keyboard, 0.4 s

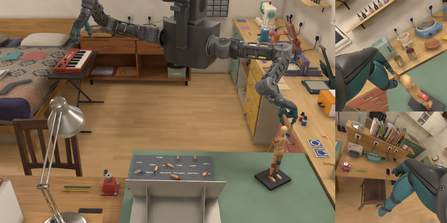R -482 576 1741, 0 100 0, -52 0 -85, 96, tips 15 -12 123, 21 106 124, 4 106 125, -13 107 122. L 582 837 1265, 12 99 -10, -99 12 3, 13, tips 15 -27 124, 15 -67 125, 7 -43 74, -10 -40 66. Base. Camera 1186, 0 52 85, 100 0 0

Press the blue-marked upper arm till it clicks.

L> f4 x1 index 0 1 0
